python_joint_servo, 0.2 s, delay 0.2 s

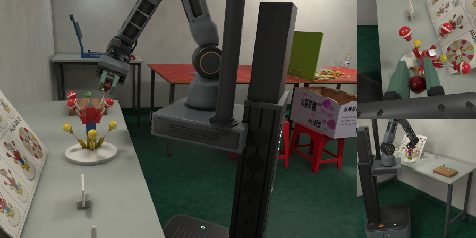R joints -27 14 135 76 60 14, 284 293 206, -31 78 -54, 78 53 33, 25. Torso joints 515. Base. Camera -281 1031 394, 38 -88 -30, -91 -41 5
arm.servo_j([-0.477, 0.240, 2.349, 1.325, 1.042, 0.245])
arm.gripper.move(0.025)
torso.move(0.515)
base.move(0.000, 0.000, 0.000)

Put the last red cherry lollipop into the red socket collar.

arm.servo_j([-0.494, 0.262, 2.347, 1.348, 1.017, 0.228])
arm.gripper.move(0.023)
